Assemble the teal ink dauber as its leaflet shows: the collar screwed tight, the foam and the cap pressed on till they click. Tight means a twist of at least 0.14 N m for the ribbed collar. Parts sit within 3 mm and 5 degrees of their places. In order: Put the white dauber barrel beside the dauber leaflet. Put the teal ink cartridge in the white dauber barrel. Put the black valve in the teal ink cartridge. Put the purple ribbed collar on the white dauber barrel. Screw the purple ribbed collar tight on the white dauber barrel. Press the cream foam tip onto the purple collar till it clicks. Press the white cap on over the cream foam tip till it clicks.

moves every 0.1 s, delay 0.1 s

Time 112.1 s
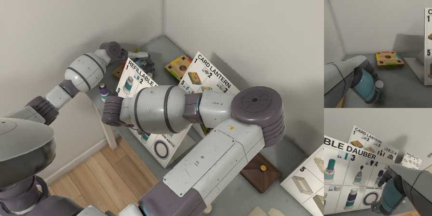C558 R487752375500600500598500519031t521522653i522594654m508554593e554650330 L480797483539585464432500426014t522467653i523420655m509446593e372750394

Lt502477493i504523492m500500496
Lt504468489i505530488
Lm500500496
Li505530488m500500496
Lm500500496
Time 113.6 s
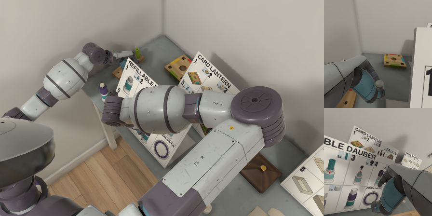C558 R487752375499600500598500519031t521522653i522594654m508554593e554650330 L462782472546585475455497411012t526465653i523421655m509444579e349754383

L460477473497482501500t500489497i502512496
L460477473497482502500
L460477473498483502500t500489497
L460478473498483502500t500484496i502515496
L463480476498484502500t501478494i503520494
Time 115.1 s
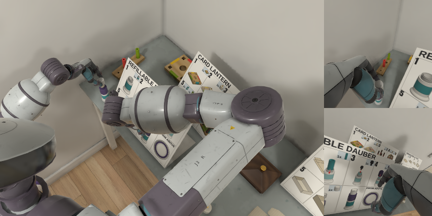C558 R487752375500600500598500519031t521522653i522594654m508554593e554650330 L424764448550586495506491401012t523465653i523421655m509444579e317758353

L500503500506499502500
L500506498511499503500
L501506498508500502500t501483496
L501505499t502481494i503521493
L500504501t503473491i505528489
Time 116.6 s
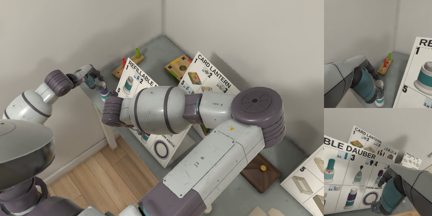C558 R487752374500600500598500519031t521522653i522594654m508554593e554650330 L424772448548587506506503400011t524464653i524422655m509444579e316761345

Lt502473492
L501506500
L501504501t501473491i505527490
L501502501t500479494i503521493
Lt500493498i501507498
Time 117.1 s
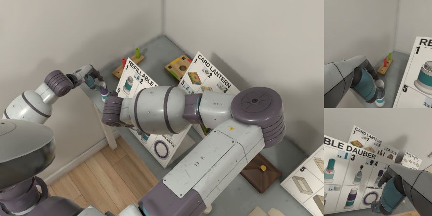C558 R487752375500600500598500519031t521522653i522594654m508554593e554650330 L424773448548587506506503400012t526464653i524422655m509444579e316761345

L501502501t501500500i499500500
Lt501500500i500499500
L500502500t500501500
Li500499500
Lt500503500i500498500
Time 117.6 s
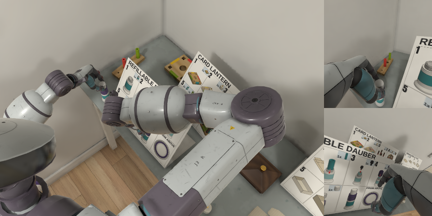C558 R487752375500600500598500519031t521522653i522594654m508554593e554650330 L424773448548588506506503400015t527467653i523419655m509444579e317761345

Lt498506500i499493500m500501504
Lt497509500i499490500m500502508
Lt496506500i499493500m500502509
Lm499501508
Lt498500500m499500506
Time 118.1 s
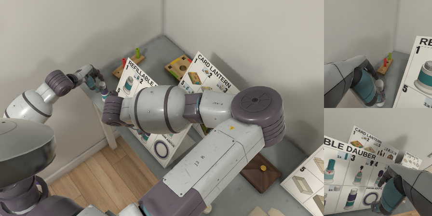C558 R487752375500600500598500519031t521522653i522594654m508554593e554650330 L424773448548588506506503400027t523475653i522410655m509446588e317761345

L500499500m500500503
L500491500m500499502
L498481498
L491476491499500499500
L483475482498500498500
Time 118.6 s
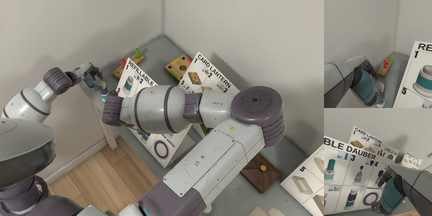C558 R487752375500600500598500519031t521522653i522594654m508554593e554650330 L423767448548587506506503400027t522475653i522409655m508446592e316761347

L478478475498500498500
L477482474498500498500
L479487477499501498500
L483491481499501498500
L488494486e486493486
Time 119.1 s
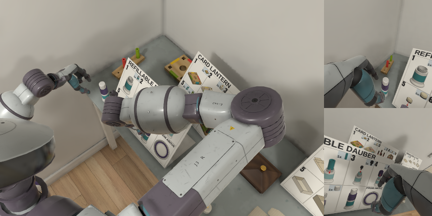C558 R487752375500600500598500519031t521522653i522594654m508554593e554650330 L412757435551586504506501400027t522475653i522409655m508446592e305756338

L492496491499500499500e490494492
L496498495
hold
hold
hold
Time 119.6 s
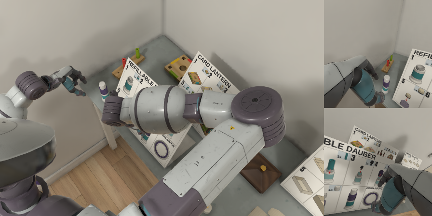C558 R487752375500600500598500519031t521522653i522594654m508554593e554650330 L409756432553585503506500400027t522475653i522409655m508446592e301754333

hold
hold
hold
hold
hold
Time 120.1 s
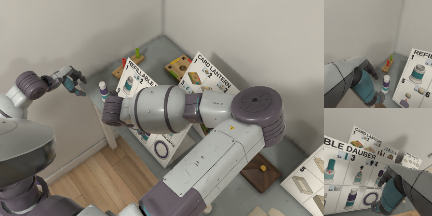C558 R487752375500600500598500519031t521522653i522594654m508554593e554650330 L409756432553585503506500400027t522475653i522409655m508446592e301754333

done
